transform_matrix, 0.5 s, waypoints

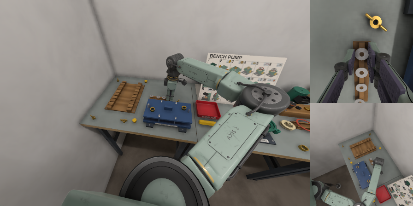R 748 -5 30, 0 0 -100, -100 0 0, 21. Base. Camera 234 13 519, 66 11 -74, 16 -99 0
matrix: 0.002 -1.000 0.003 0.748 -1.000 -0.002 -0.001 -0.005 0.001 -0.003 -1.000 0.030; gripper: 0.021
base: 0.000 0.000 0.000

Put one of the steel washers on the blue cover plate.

matrix: 0.002 -1.000 0.003 0.726 -1.000 -0.002 -0.001 -0.014 0.001 -0.003 -1.000 0.111; gripper: 0.015
